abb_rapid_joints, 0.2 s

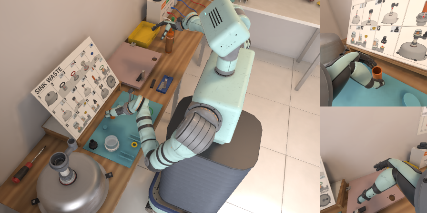R joints -17 59 28 127 74 -55 92, 422 -404 1057, 52 63 -57, 77 -64 0, 81, tips 13 -10 103, 18 89 104, 3 90 105. L joints 25 6 -46 92 -1 -96 152, 491 18 820, 52 -37 -77, -57 -82 0, 43, tips 13 -12 104, 20 -67 105, 5 -67 105. Torso joints 285. Base. Camera 30 681 1839, 19 -61 -77, -93 -37 6
T_ROB_R: MoveAbsJ [-17.4,59.4,27.7,127.2,73.8,-54.5,92.4], vmax, fine, tool0;
T_ROB_R: g_MoveTo 80.6;
T_ROB_R: Set_thumb [12.7,-10.4,103.3];
T_ROB_R: Set_index [17.8,89.0,104.3];
T_ROB_R: Set_middle [3.4,89.6,105.3];
T_ROB_L: MoveAbsJ [24.6,5.6,-46.1,92.0,-1.2,-96.1,152.1], vmax, fine, tool0;
T_ROB_L: g_MoveTo 42.8;
T_ROB_L: Set_thumb [12.6,-11.6,104.3];
T_ROB_L: Set_index [19.8,-67.1,105.2];
T_ROB_L: Set_middle [5.4,-67.0,105.4];
Set_torso [285.3];
Set_base [0.0,0.0,0.0];

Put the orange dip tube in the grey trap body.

T_ROB_R: MoveAbsJ [-17.4,59.4,27.7,127.1,73.8,-54.5,92.3], vmax, fine, tool0;
T_ROB_R: Set_thumb [12.6,-10.3,103.3];
T_ROB_L: MoveAbsJ [24.8,5.5,-46.1,91.6,-1.2,-95.7,152.1], vmax, fine, tool0;
T_ROB_L: g_MoveTo 43.4;
T_ROB_L: Set_thumb [12.2,-11.1,104.6];
T_ROB_L: Set_index [20.3,-67.1,105.1];
T_ROB_L: Set_middle [5.4,-67.2,105.4];
Set_base [0.0,0.1,0.0];
